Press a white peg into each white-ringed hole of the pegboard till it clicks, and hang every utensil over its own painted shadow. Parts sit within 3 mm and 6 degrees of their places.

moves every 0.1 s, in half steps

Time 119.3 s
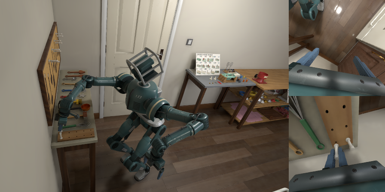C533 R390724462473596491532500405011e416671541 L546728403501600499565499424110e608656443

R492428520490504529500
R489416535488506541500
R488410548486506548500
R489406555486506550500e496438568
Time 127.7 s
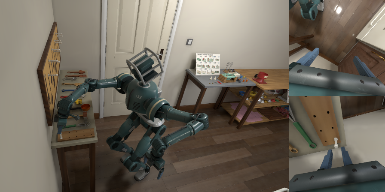C533 R394719452476597491532500405028e424672529 L546728403501600499565499424110e608656443

R498502500
R498512498
R498526498e500504498
R498540498
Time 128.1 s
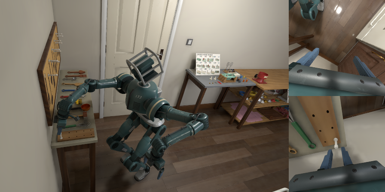C533 R393721452475597491532500405028e424673529 L546728403501600499565499424110e608656443

R500546500
R500546500
R500536500
R500520500
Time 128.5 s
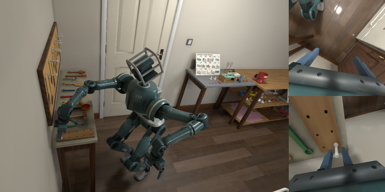C533 R393729451475597491532500405028e423677529 L546728403501600499565499424110e608656443

hold
hold
R500498500502500500472
hold
